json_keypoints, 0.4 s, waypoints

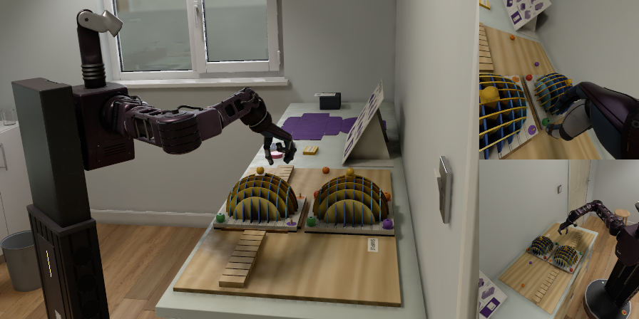R 378 -411 217, 0 0 -100, 95 -32 0, 31, tips 13 18 104, 17 61 105, 4 61 105, -8 32 49, -18 32 46. Base. Camera -600 -1516 683, 58 76 -30, 78 -62 -6
{"arm": {"points": [377.9, -411.6, 336.8, 353.6, -403.2, 216.9, 401.7, -419.7, 216.8], "thumb": [12.5, 17.7, 104.3], "index": [17.5, 61.4, 105.3], "middle": [3.7, 60.8, 105.5], "ring": [-8.1, 31.8, 49.3], "little": [-18.0, 31.9, 46.1]}, "base": [0.0, 0.0, 0.000]}

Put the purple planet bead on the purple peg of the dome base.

{"arm": {"points": [375.6, -412.5, 336.9, 352.2, -404.4, 216.8, 400.4, -420.7, 217.1], "thumb": [12.4, 17.7, 104.3], "index": [17.7, 61.9, 104.5], "ring": [-8.1, 32.1, 49.1], "little": [-17.8, 32.0, 46.1]}, "base": [87.5, 69.2, -0.002]}
